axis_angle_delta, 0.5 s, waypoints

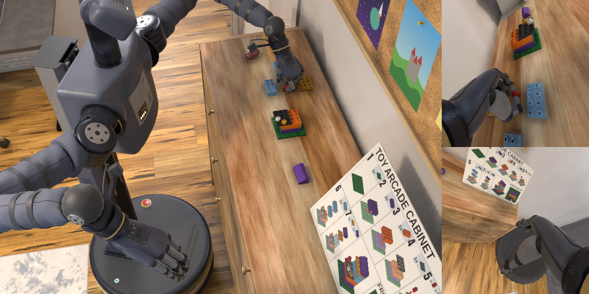R 337 -509 277, 0 0 -100, 100 0 0, 96, tips 15 -12 123, 21 106 124, 4 106 125, -13 107 122, -28 104 102. L 506 328 4, 0 0 -100, -70 71 0, 3, tips 18 -33 105, 18 -59 107, 7 -43 72, -10 -40 64, -21 -39 58. Base. Camera 606 -930 1187, -17 62 -77, 97 22 -4

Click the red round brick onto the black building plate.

left position: 0.0 0.0 0.0; gripper: 0.0; thumb: 0.1 -0.9 -0.4; index: 0.2 1.0 -0.4; middle: 0.0 0.0 -0.6; ring: 0.0 0.0 -0.6; little: 0.0 0.0 -0.4
base: 0.0 0.0 0.0
